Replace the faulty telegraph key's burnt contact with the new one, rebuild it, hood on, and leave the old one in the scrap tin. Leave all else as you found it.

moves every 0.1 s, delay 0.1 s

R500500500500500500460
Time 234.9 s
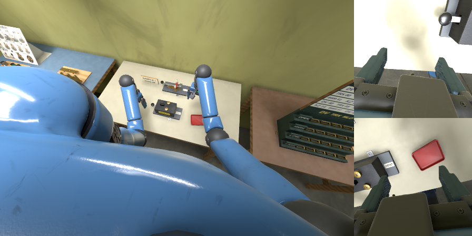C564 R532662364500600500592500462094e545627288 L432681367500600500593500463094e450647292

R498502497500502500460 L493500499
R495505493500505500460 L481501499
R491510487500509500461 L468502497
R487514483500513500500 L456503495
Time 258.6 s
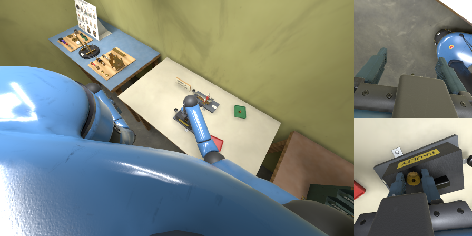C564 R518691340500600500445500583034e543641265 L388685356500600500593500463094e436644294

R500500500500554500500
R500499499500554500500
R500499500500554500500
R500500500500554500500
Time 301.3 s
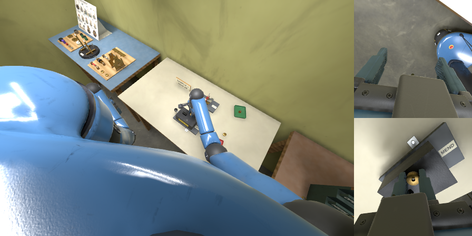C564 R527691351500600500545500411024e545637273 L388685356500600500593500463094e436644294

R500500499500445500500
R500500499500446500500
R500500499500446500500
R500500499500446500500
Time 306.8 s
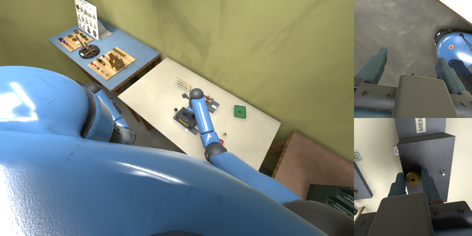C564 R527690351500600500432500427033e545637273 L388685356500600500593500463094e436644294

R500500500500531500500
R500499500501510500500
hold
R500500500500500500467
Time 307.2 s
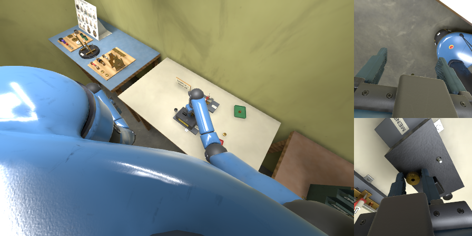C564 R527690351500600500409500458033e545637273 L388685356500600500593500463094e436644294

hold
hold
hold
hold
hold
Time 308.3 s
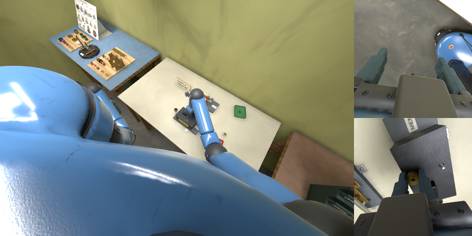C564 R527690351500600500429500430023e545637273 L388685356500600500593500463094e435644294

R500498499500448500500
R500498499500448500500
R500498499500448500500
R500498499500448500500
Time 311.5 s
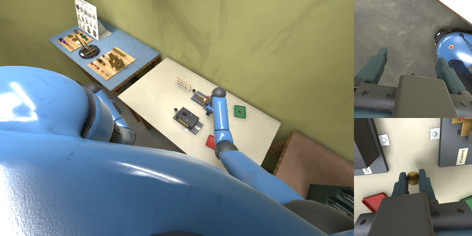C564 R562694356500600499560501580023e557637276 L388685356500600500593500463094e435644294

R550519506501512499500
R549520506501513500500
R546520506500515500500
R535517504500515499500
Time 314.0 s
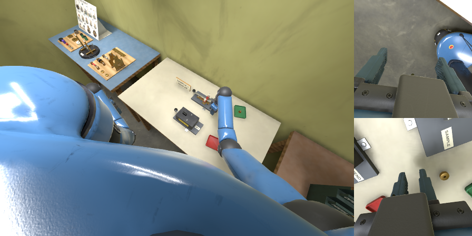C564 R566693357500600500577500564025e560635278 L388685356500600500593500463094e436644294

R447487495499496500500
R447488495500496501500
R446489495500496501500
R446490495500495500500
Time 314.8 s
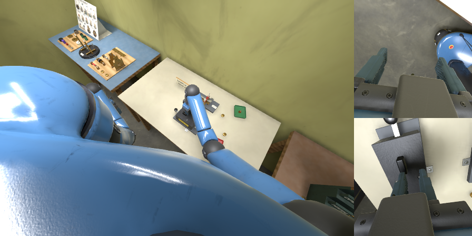C564 R519685353500600500566500575025e542635276 L388685356500600500593500463094e436644294

R493515500
R500513500
R501508500
R501504500
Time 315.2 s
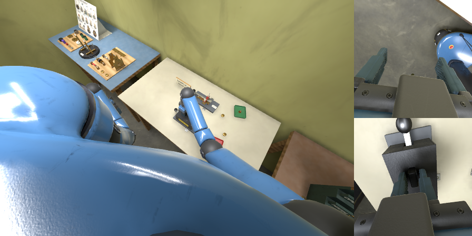C564 R515691352500600499564500577025e539634277 L388685356500600500593500463094e436644294

hold
hold
R500499500500500500475
hold
hold
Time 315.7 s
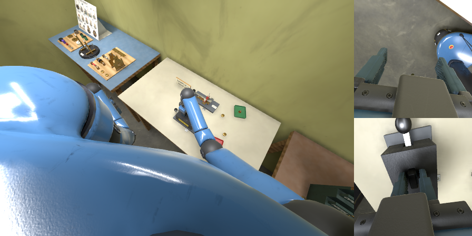C564 R515691353500600499564500577025e540634277 L388685356500600500593500463094e436644294

hold
hold
hold
hold
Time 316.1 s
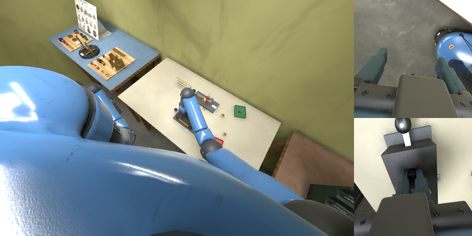C564 R515691353500600499564500577014e539634277 L388685356500600500593500463094e436644294

hold
R500491499
R500482499
R500476500
R500473500
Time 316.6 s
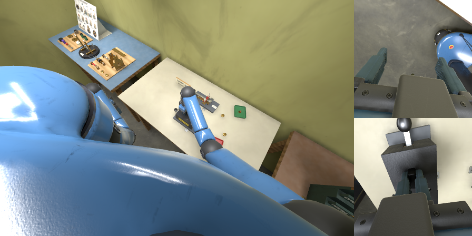C564 R515686352500600500564500577014e539634276 L388685356500600500593500463094e435644294

R500472500
R500473500
R500474500
R503475500501500500500
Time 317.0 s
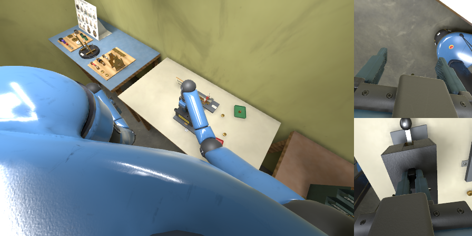C564 R515674353500600500564500577014e539633278 L388685356500600500593500463094e436644294

R516478500502500500500
R532482500503500500500
R544488499504499501500
R551494499504500500500
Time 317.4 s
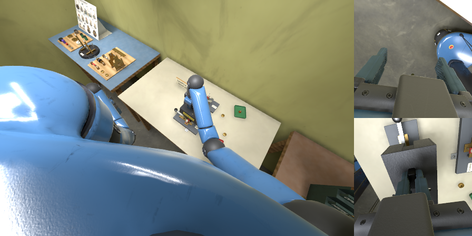C564 R525665353499600504564498577014e542634278 L388685356500600500593500463094e436644294

R553501499
R552508498499500499500
R548517498497500499500
R543525498495500499500
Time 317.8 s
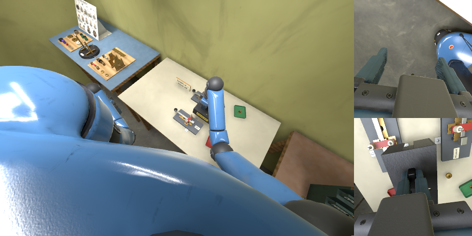C564 R548668352499600505564497577014e551637275 L387685356500600500593500463094e435644294

R535535498496500499500
R526541499498500499500
R516542499
R507538499
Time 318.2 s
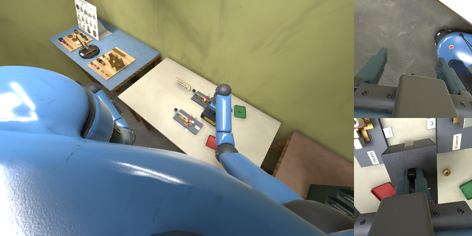C564 R562684351500600500564500577014e557638273 L388685356500600500593500463094e435644294

R502525499
R499512499
R499506500
R500505500500500500514
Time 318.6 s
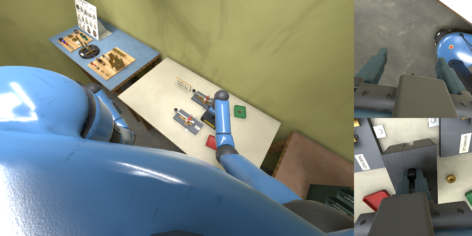C564 R563694351500600500564500577014e558639271 L388685356500600500593500463094e436644294

R500503500
hold
hold
hold
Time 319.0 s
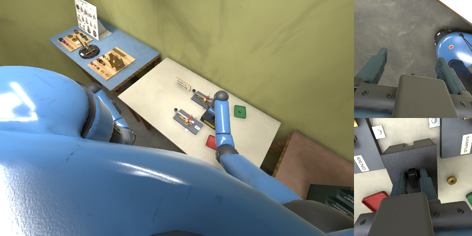C564 R563695351500600500564500577028e558639272 L388685356500600500593500463094e435644294

hold
R500486500
R498474499
R486478496500504500497
R471487493500507500500
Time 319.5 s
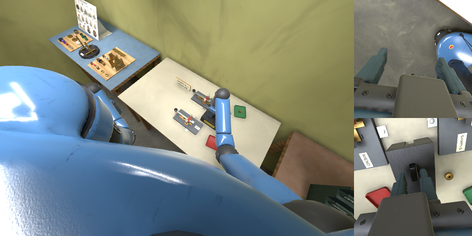C564 R562688351500600500564500576028e558639272 L388685356500600500593500463094e435644294

R461492490500507500500
R457495489499506500500
R455497489499506500500
R455499489500506501500
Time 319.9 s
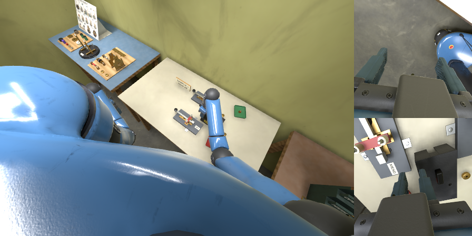C564 R545685347501600500572500569025e552640269 L388685356500600500593500463094e436644294

R456500489500505501500
R457502489500505500500
R461505490500507500500
R468508492500508501500
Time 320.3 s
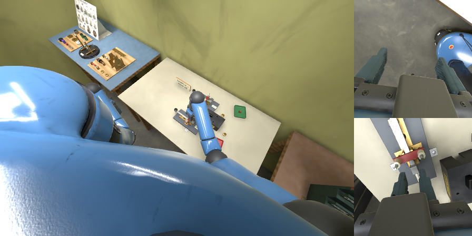C564 R525686342501600500578499563025e546641266 L388685356500600500593500463094e435644294

R482514496500505501500
R495519498
R500519500
R501516500
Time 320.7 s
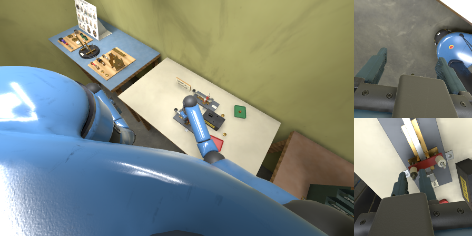C564 R518693340500600500582500558025e543641265 L388685356500600500593500463094e436644294

R501511500
R500507500
R500503500
hold
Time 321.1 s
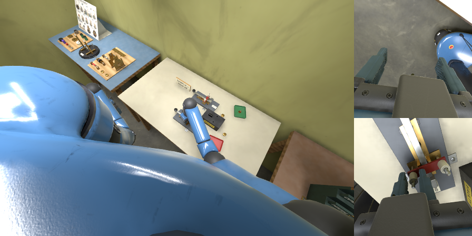C564 R518697340500600500582500558025e543642265 L388685356500600500593500463094e436644294

R500500500
R500500500500500500476
hold
hold
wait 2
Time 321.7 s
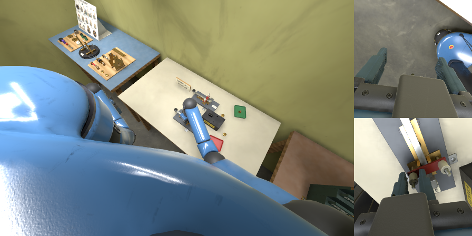C564 R518698340500600500582500558017e543642265 L388685356500600500593500463094e436644294

hold
hold
hold
R500489500
R500478500
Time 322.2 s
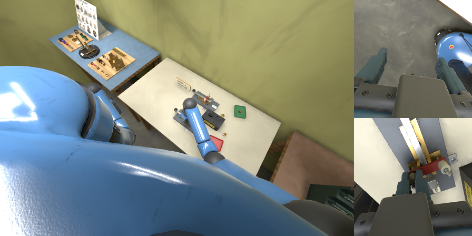C564 R518697340500600500582500558014e543642265 L388685356500600500593500463094e436644294

R500473500
R501474498500501500500
R507485490500506500500
R514500480499512500500
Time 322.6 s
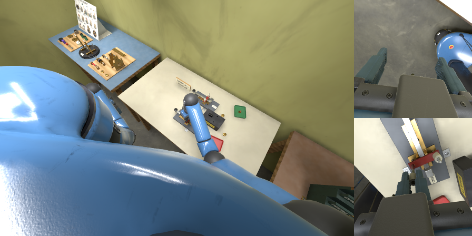C564 R519686340500600501583500556014e543641265 L388685356500600500593500463094e436644294

R521512470499513500500
R526519464500512500500
R528523461500511500500
R527524461500511500500
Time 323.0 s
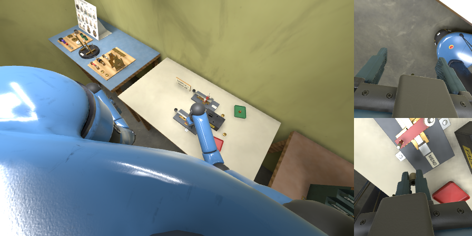C564 R529692326500600500592500539014e548646252 L388685356500600500593500463094e436644294

R526526463500511500500
R525528466500511499500
R519526473500512499500
R513523482500511500500
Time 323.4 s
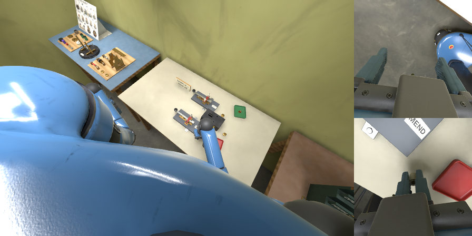C564 R540704310500600500597500523014e554650234 L388685356500600500593500463094e435644294

R507516491500507500500
R502510497
R500507500
R500506501500500500515
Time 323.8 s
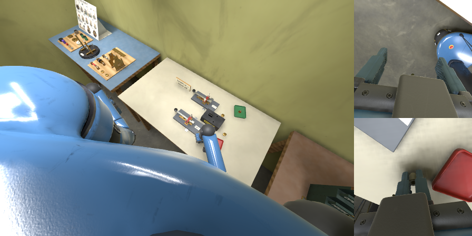C564 R542710307500600500599500514014e555650228 L388685356500600500593500463094e435644294

hold
R500500500
hold
hold
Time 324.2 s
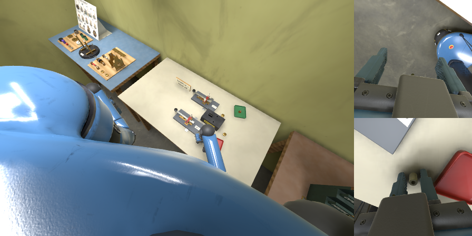C564 R543712307500600500599500514028e555650228 L388685356500600500593500463094e436644294

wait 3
R500486500
R499472502500500500497
R495471513500503500500
R491475527499507500500
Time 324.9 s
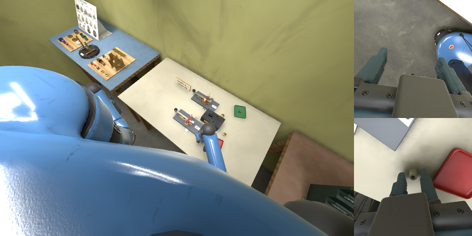C564 R542705307500600500599500514029e555650228 L388685356500600500593500463094e435644294

R487478536499507500500
R485480542500505500500
R485481543500505500500
R486482543500505500500
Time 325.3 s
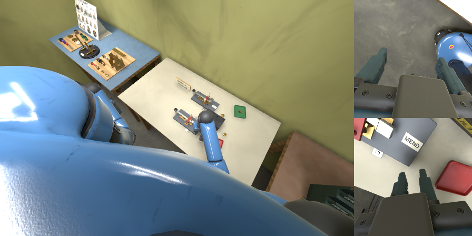C564 R537695322500600500600500505026e552648245 L388685356500600500593500463094e436644294

R485483543500505500500
R485485543501505500500
R486492540501507500500
R488500534500508500500
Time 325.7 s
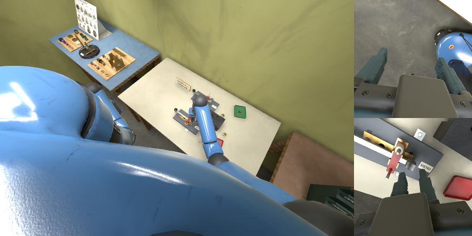C564 R530688342500600500600500497026e547642265 L388685356500600500593500463094e436644294

R494509520
R499517506
R501519499
R501516498
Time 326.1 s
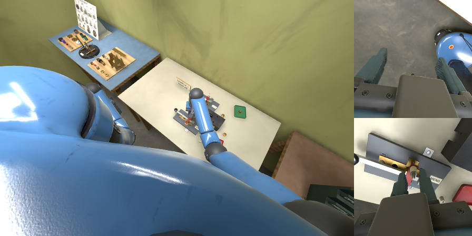C564 R527692351501600499599499489026e545637273 L388685355500600500593500463094e436644294

R500512499
R500508500
hold
hold
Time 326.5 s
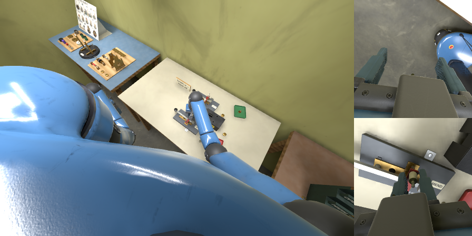C564 R527697351500600500599500490026e545637274 L388685356500600500593500463094e435644294

R500500500500500500475
hold
hold
hold
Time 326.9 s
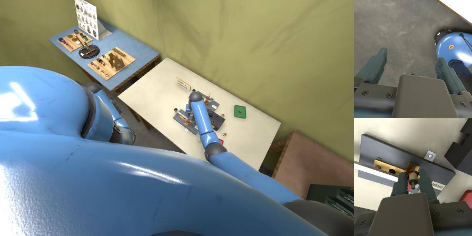C564 R527698351500600499599500490026e545637274 L388685356500600500593500463094e436644294

hold
hold
hold
hold
R500489500
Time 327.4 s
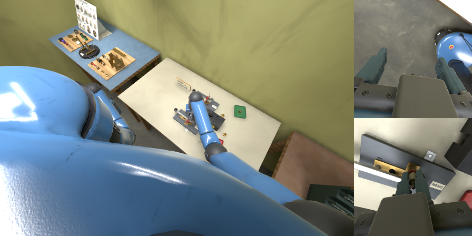C564 R527698351500600499599500490014e545637273 L388685356500600500593500463094e436644294

R500478500
R500473499
R501473499500502500500
R507481498500507500500
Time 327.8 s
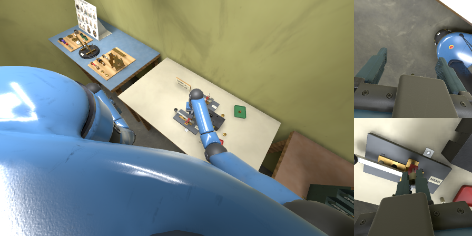C564 R527691351500600500599500490014e545637273 L388685356500600500593500463094e436644294

R515490496500513500500
R529495492500517500500
R542496489500518500500
R549499486500516500500
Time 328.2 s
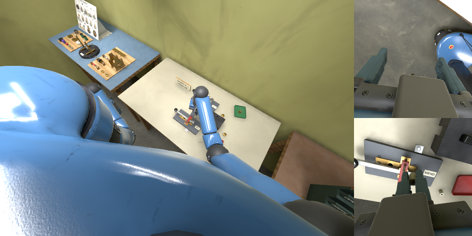C564 R535684349500600500596500472014e548639271 L388685356500600500593500463094e436644294

R552501485500515500500
R553503485500514500500
R552506486500513500500
R551509486499513499500
